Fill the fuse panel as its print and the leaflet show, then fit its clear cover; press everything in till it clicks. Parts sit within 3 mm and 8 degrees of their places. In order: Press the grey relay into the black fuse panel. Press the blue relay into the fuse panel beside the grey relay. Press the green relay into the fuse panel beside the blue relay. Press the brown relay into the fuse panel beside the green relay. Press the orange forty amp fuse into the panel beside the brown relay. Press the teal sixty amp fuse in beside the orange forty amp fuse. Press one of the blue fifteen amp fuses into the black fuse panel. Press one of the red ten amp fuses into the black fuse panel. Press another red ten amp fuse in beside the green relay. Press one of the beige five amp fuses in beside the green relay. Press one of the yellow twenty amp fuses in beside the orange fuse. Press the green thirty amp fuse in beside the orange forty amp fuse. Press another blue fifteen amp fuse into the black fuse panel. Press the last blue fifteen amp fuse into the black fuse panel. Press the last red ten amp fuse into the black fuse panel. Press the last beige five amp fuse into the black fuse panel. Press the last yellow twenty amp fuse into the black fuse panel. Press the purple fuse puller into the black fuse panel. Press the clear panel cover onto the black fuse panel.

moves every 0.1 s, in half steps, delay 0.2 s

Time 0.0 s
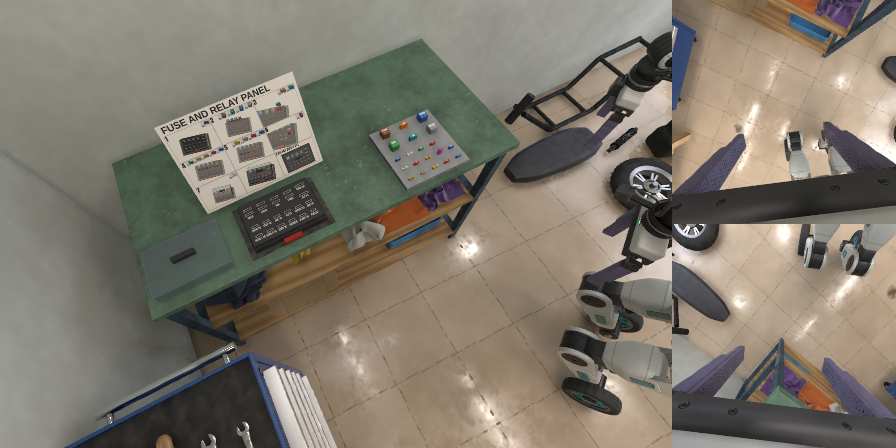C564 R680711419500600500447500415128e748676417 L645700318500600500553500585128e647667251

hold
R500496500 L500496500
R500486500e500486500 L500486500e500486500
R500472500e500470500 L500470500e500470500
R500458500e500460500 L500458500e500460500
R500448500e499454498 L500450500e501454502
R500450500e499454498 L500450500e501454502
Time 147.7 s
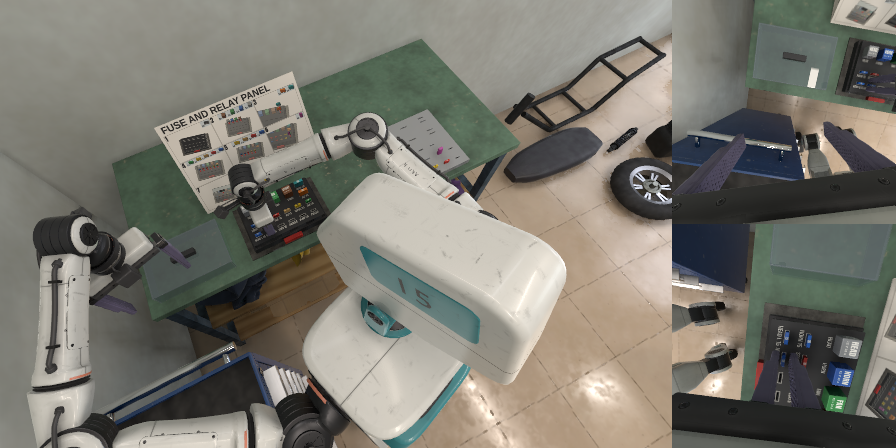C564 R438733357500600500455500590017e510654376 L395680300500600500571500571128e405635229

R504488501
R507468504
R529462513
R563476527
R585488538498500501500
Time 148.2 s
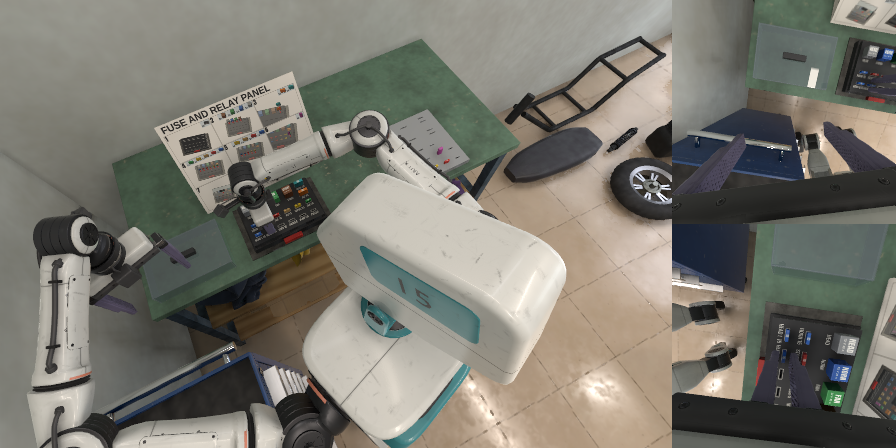C564 R439729358500600501455499589017e513651377 L395680300500600500571500571128e405635229

R596496541
R598500542e597490546
R598502542498500499500e599492538
R597502544e603496531
R599500544498500499500
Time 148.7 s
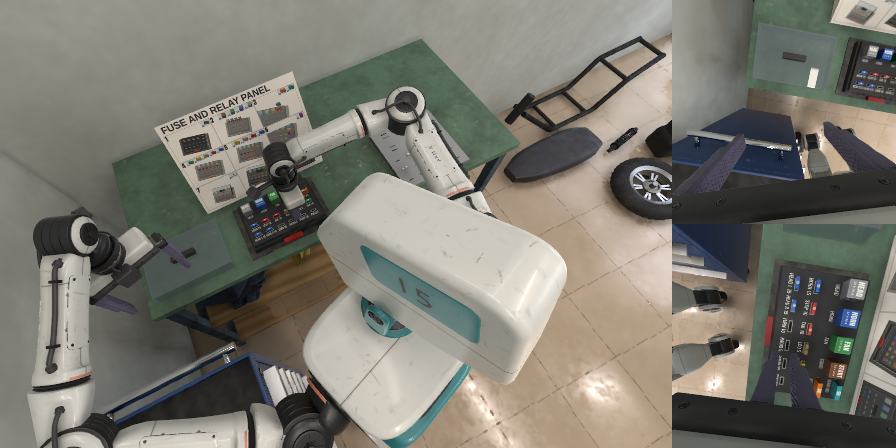C564 R463727368498600500455499589017e539648390 L395680300500600500571500571128e405635229

R600500543500500500500
R598500542500500500500
R597502544498500499500
R597502544498500499500
R598502542498500499500
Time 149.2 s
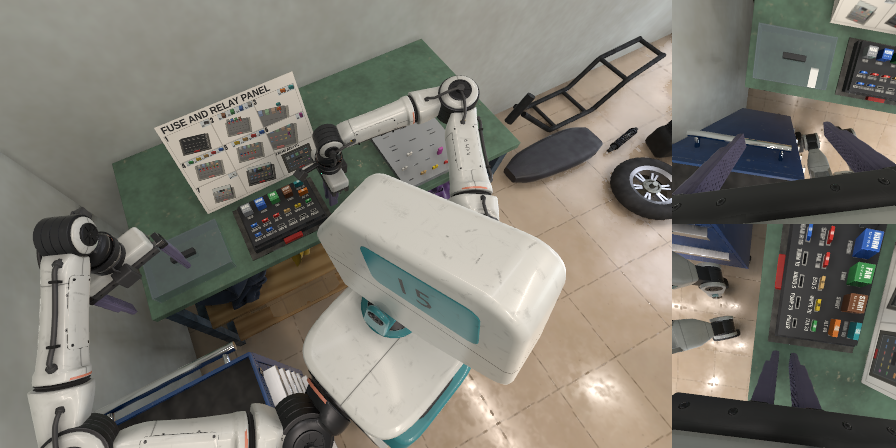C564 R490727379496600499455499589017e569651394 L395680300500600500571500571128e405635229

R598500542
R598500542500500500500e602524468
R596500543499500502500
R596500543
R596500543
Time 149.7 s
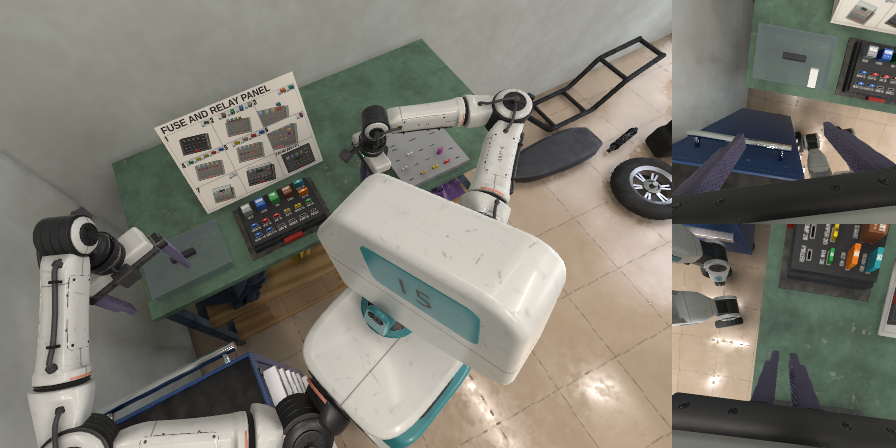C564 R517727391494600498455499589017e598659386 L395680300500600500571500571128e405635229

R596500543500500500500
R597500544
R597500544498500499500
R598500542498500499500
R597502544e539532453
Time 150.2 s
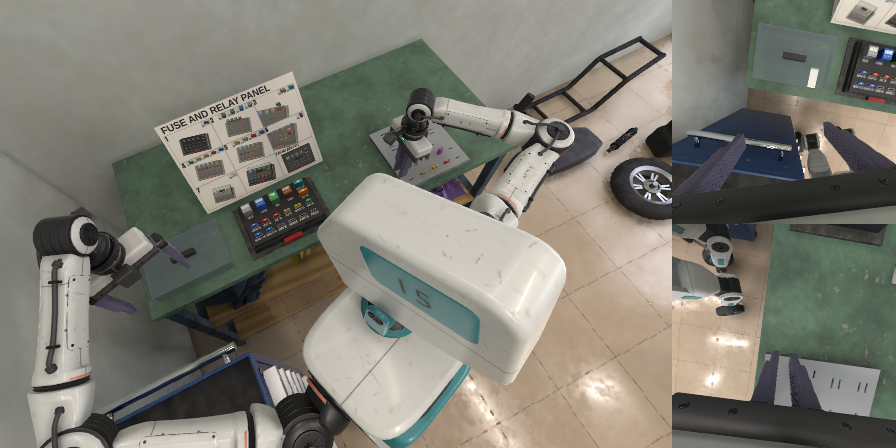C564 R543727402493600497455499589017e617669372 L395680300500600500571500571128e405635229

R596506543500500500500
R592512542
R588522539500500500500
R574530533
R549538523e509510484
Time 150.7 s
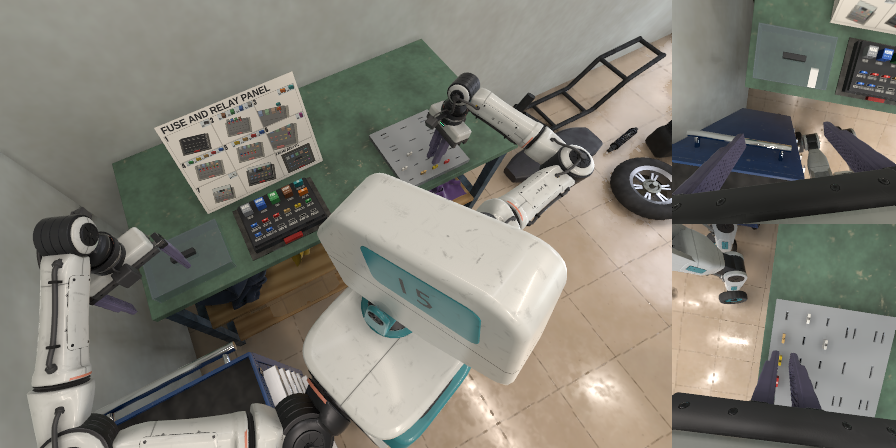C564 R569729413491600496455500589017e626675361 L395680300500600500571500571128e405635229

R526532512e502510494
R509514505
hold
hold
R500500500
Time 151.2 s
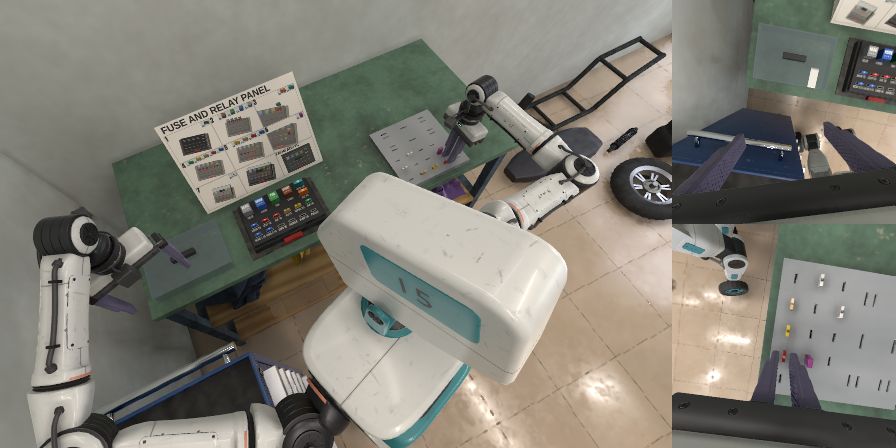C564 R579735417491600496455500589017e627677359 L395680300500600500571500571128e405635229

R500510500
R498526499
R498528499
R500518500500502500500
R500508500
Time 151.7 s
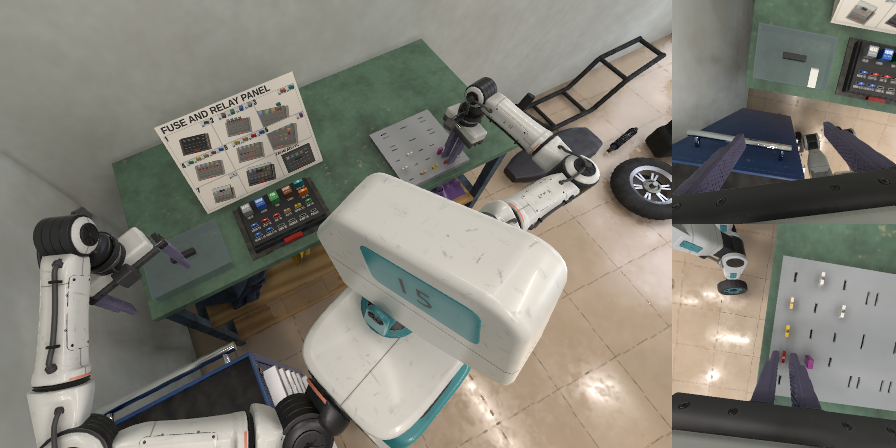C564 R579739417491600496455500589017e627677358 L395680300500600500571500571128e405635229

hold
hold
R500500500500500500483
hold
hold
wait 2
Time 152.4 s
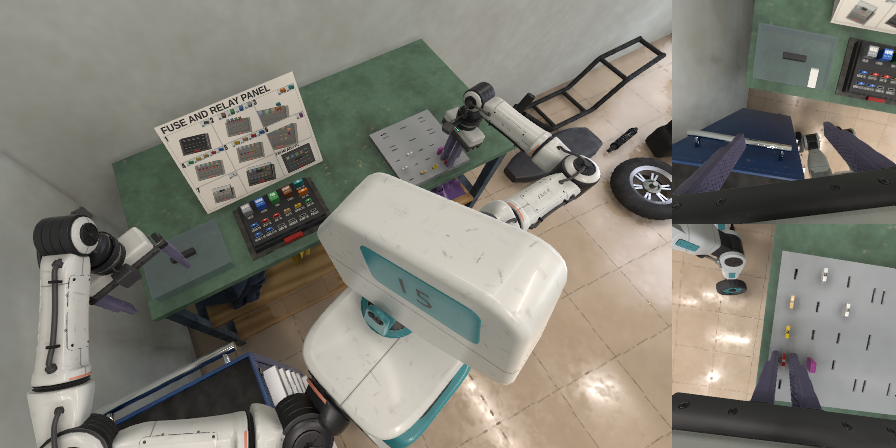C564 R579741417491600496456500590017e627677358 L395680300500600500571500571128e405635229

hold
R500496500
R498476499
R491454495
R465446485
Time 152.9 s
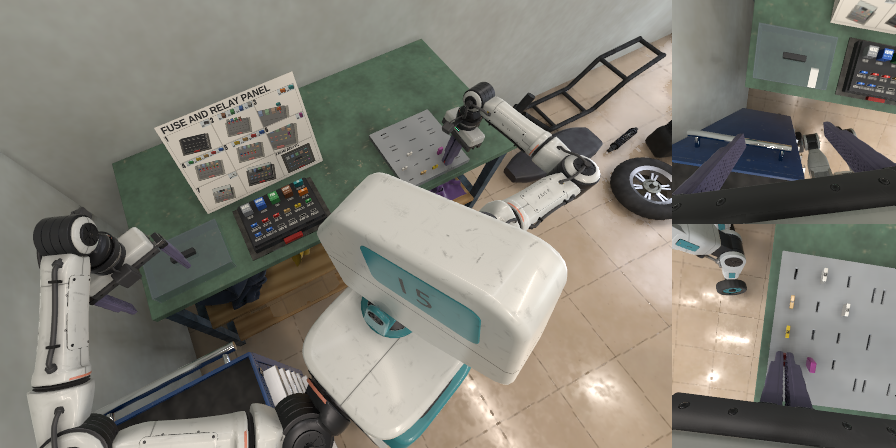C564 R579738417491600496456500590004e627676358 L395680300500600500571500571128e405635229

R437450473e487494521
R415466464e480490532
R406484459e477484535
R403494456e471478539
R400498457
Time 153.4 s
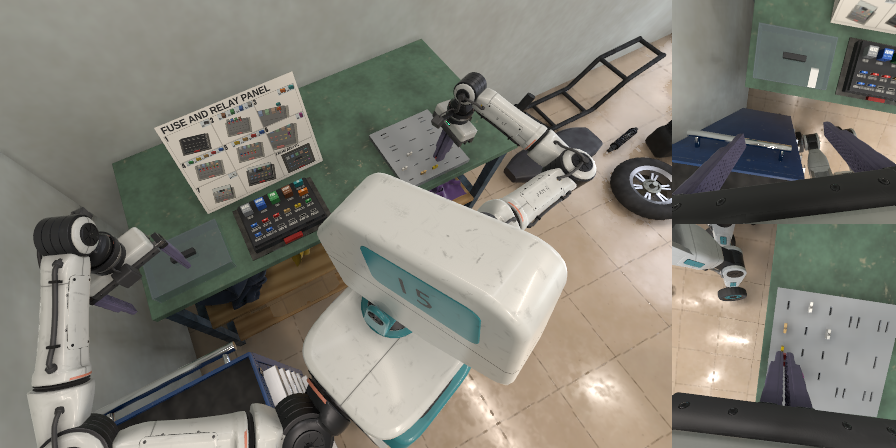C564 R564728411492600496456500590004e623674365 L395680300500600500571500571128e405635229

R400502457
R401502456
R401500456
R400500457
R400500457
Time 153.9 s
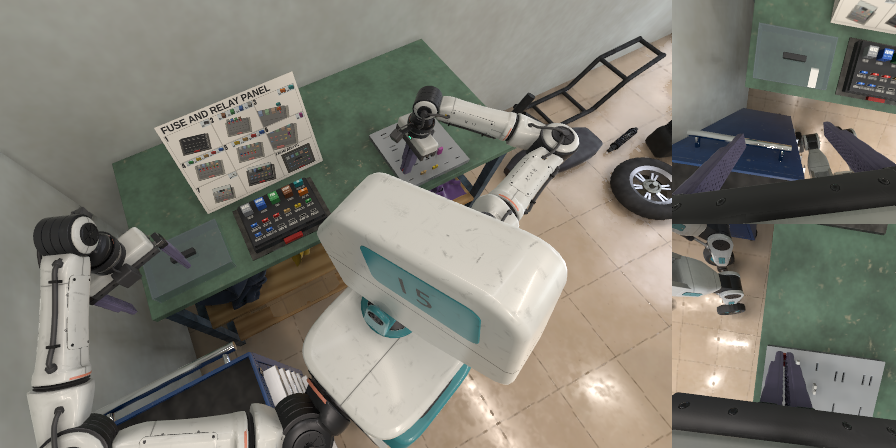C564 R537728399492600496456500590004e611665378 L395680300500600500571500571128e405635229

R400500457e422464545
R400498457e413462541
R400498457e408464535
R400500457e400470528
R400500457e398474521
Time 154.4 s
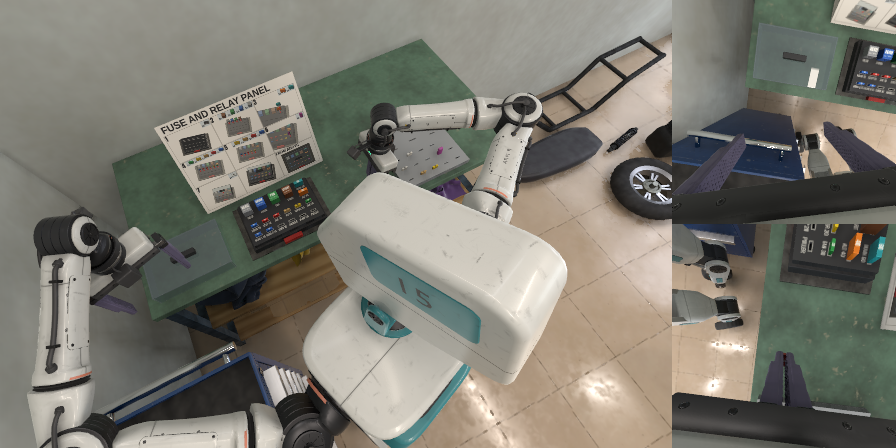C564 R507728387492600496456500590004e587655391 L395680300500600500571500571128e405635229

R400500457e393482514
R400498457e396484506
R400500457e396486498
R400498457e397488490
R400500457e398496484
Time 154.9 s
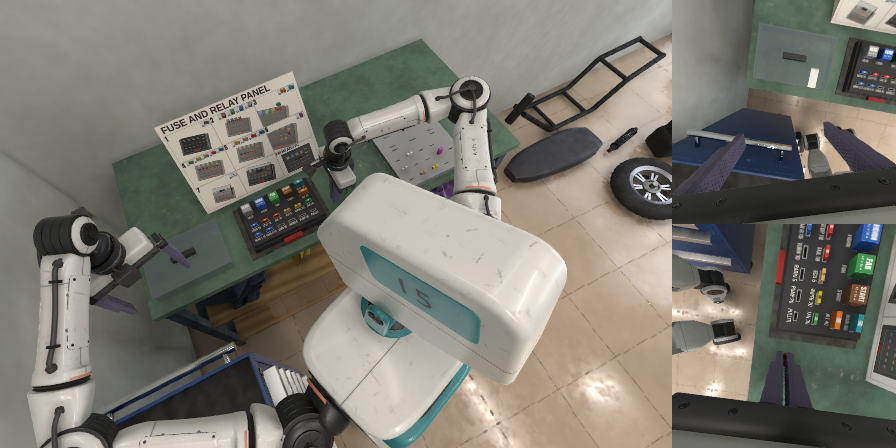C564 R479728375492600496456500590004e557649394 L395680300500600500571500571128e405635229

R400500457e401498476
R404500459e408502472
R411502463e416504468
R430508470
R450512479
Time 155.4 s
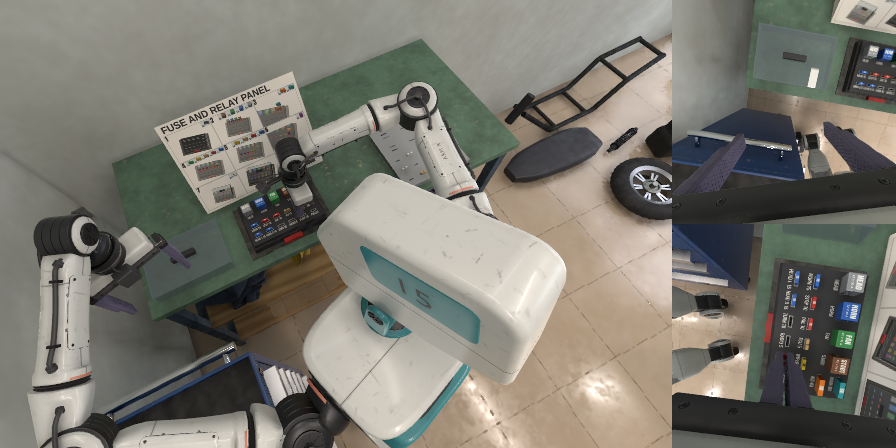C564 R455728364492600496456501590004e530649387 L395680300500600500571500571128e405635229

R474510490
R490502497
hold
hold
R499508502
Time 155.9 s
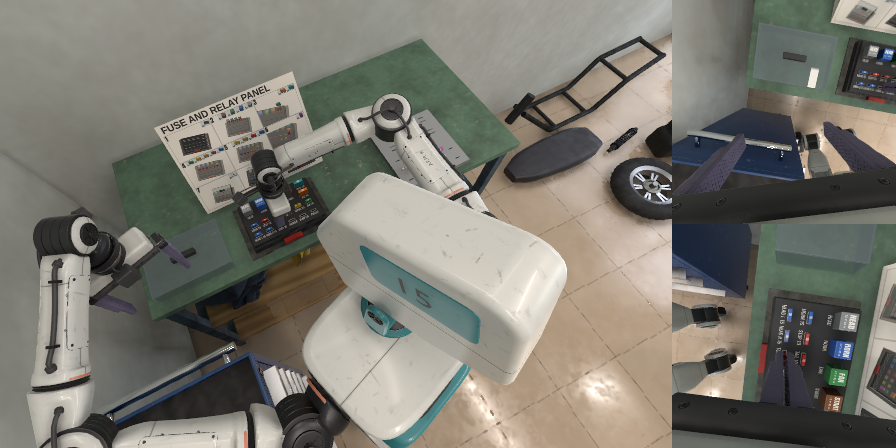C564 R446730361491600496456500590004e523650384 L395680300500600500571500571128e405635229

R499518502
R502520501
R502518501
R500518500
R499520502
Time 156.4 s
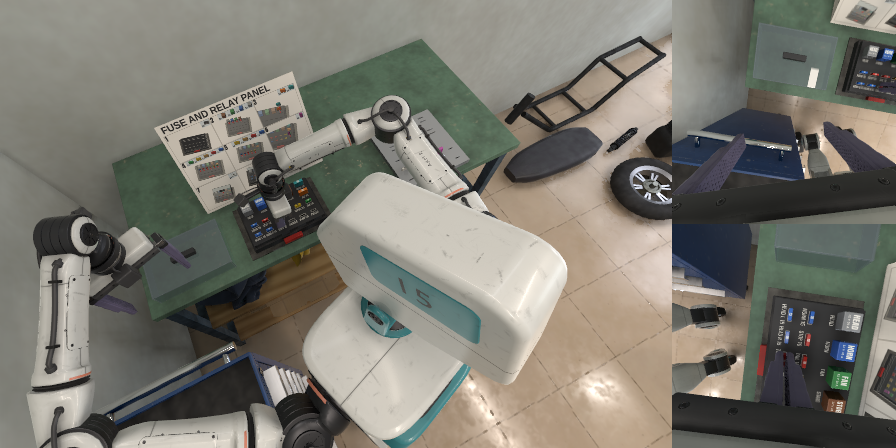C564 R446733361491600496456500590004e523652384 L395680300500600500571500571128e405635229

R499518502
hold
R499504502
R500496500
hold
hold
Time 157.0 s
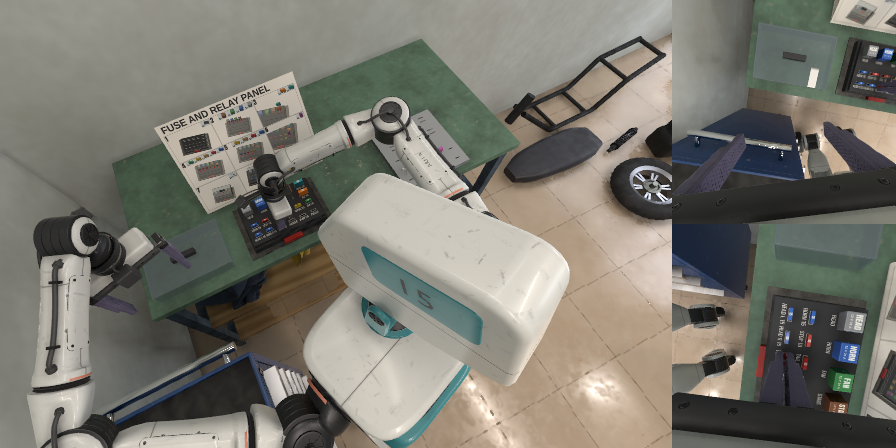C564 R446734361491600496456500590004e523653384 L395680300500600500571500571128e405635229

R499496502
hold
R499496502500500500515
R500496500500500500513
hold
R502498501
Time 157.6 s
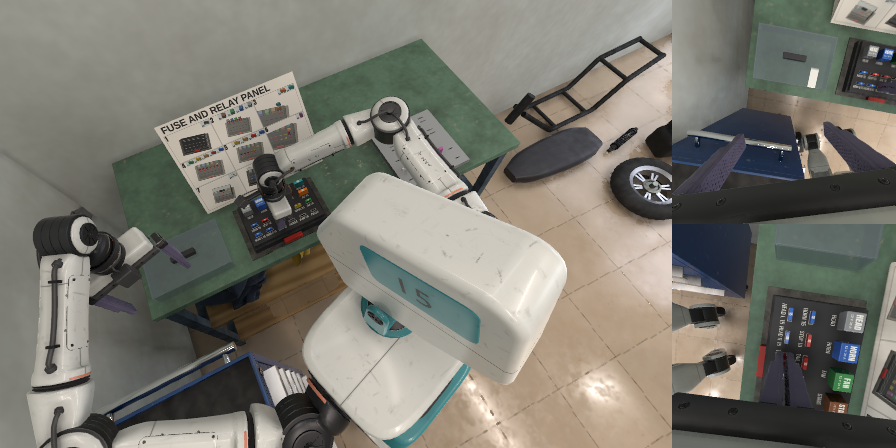C564 R446734361492600495456500590006e523652384 L395680300500600500571500571128e405635229

R502498501
R506480502
R515462507
R544466520499500502500
R576482531
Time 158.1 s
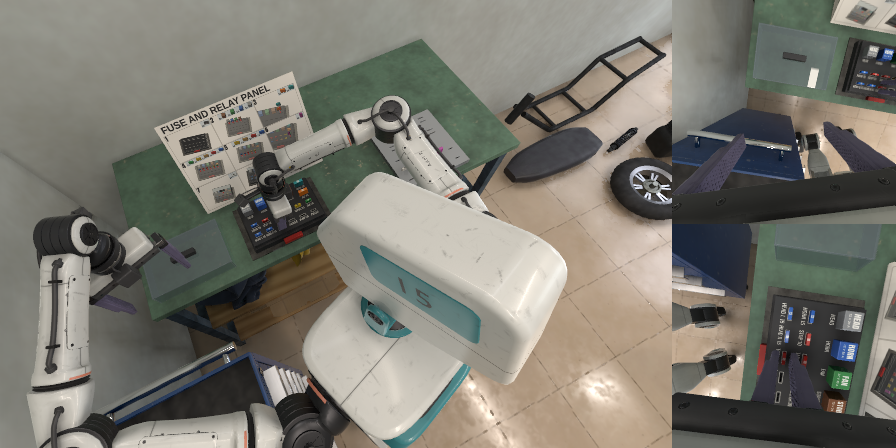C564 R447730361491600496456500590017e525650385 L395680300500600500571500571128e405635229

R594494541499500502500e600490536
R600498543499500502500e608494530
R602500541498500501500e610506525
R602500541e614510517
R602500543498500501500e615512507
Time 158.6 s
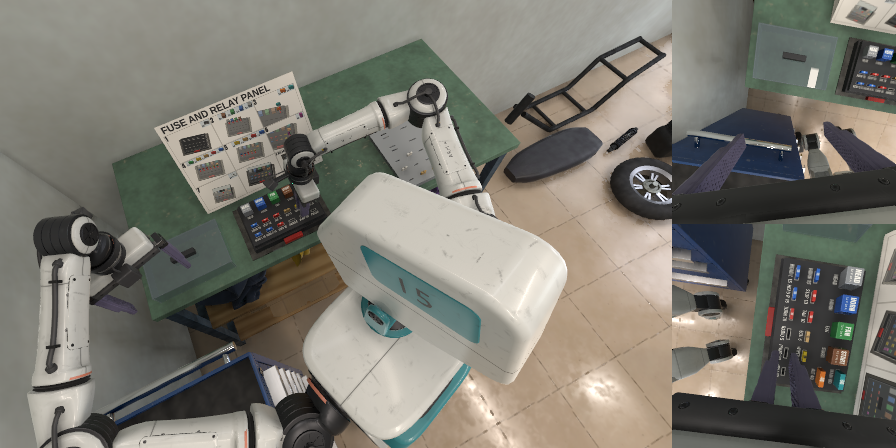C564 R469726370488599495456499590017e552649393 L395680300500600500571500571128e405635229

R602502543
R602502543
R602502543498500499500
R602500543498500501500
R602500543
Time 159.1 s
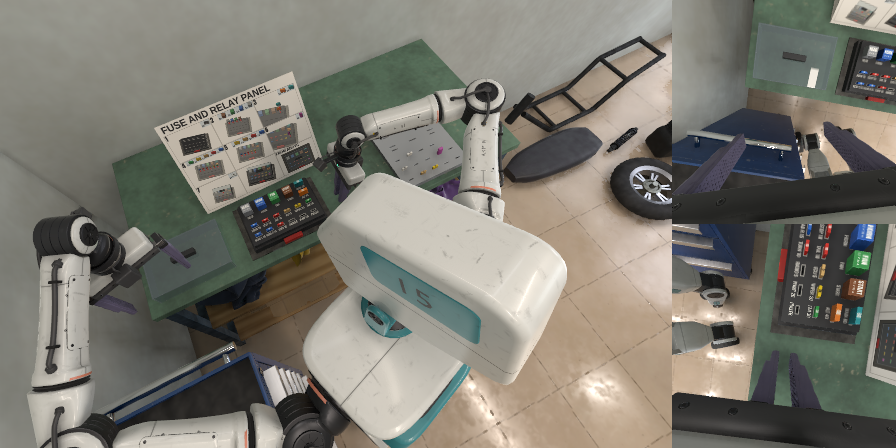C564 R499726383486599494456500590017e584654392 L395680300500600500571500571128e405635229

R602500543500498500500
R601500545500500500500
R602500543498500499500
R602502543498500499500
R602504543499500502500
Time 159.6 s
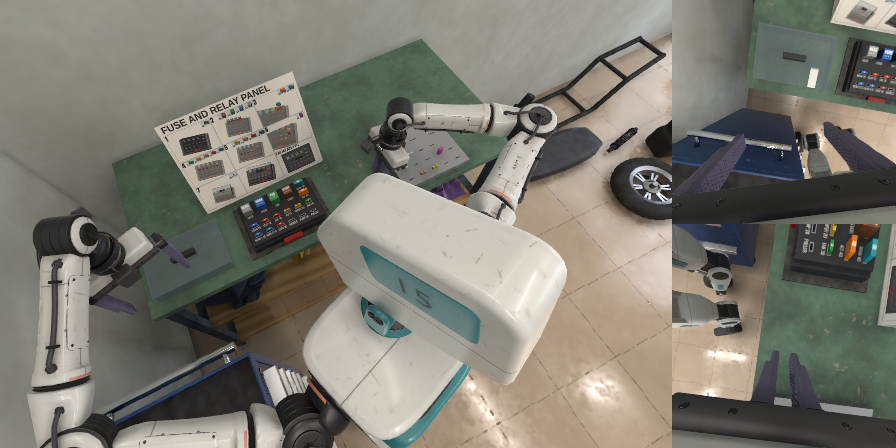C564 R527726394484598493455500590017e610665379 L395680300500600500571500571128e405635229

R602508543e550536444
R594516541498500499500e539534453
R583528537498500499500
R563536527
R539536516
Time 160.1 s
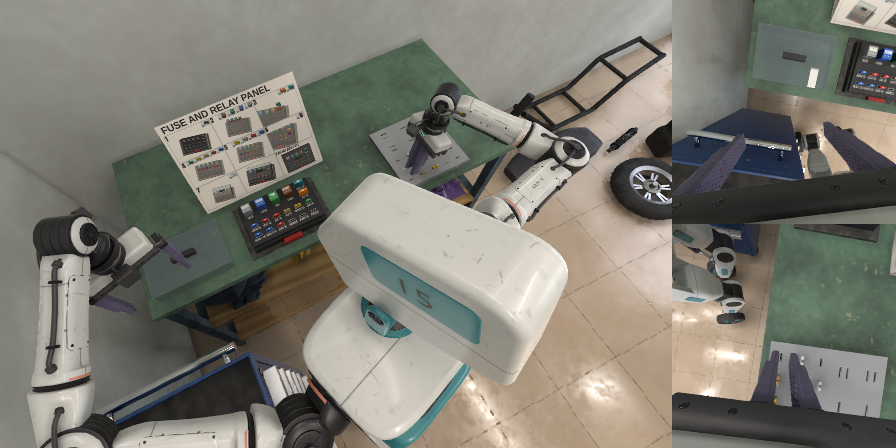C564 R553730405482598491455500589017e624674364 L395680300500600500571500571128e405635229

R517524507
R505510504
hold
hold
R498516499
